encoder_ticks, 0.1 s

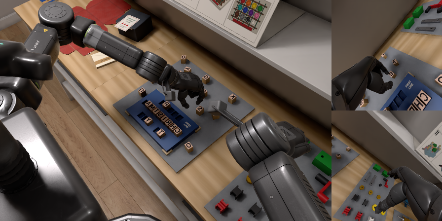R joints 132 59 -111 128 -103 74 -109, 434 -210 1032, 0 0 -100, 100 0 0, 96, tips 15 -12 123, 21 106 124, 4 106 125, -13 107 122, -28 104 102. L joints 98 45 -108 113 51 -51 64, 500 122 857, 1 -2 -100, -93 36 -2, 12, tips 15 -27 124, 15 -66 126, 7 -43 74, -9 -40 66, -21 -39 59. Torso joints 248. Base. Camera 115 -338 1612, 32 52 -79, 77 -63 -11
3546,2714,785,3504,875,2887,811,96,15,-12,123,21,106,124,4,106,125,-13,107,122,-28,104,102,3158,2560,821,3333,2633,1464,2771,12,15,-27,124,15,-66,126,7,-43,74,-9,-40,66,-21,-39,59,248,0,0,2048

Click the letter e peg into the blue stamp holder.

3543,2714,783,3504,872,2885,812,96,15,-12,123,21,106,124,4,106,125,-13,107,122,-28,104,102,3128,2452,853,3300,2569,1244,3071,12,15,-27,124,15,-65,126,7,-43,74,-10,-40,65,-21,-39,59,250,0,0,2048
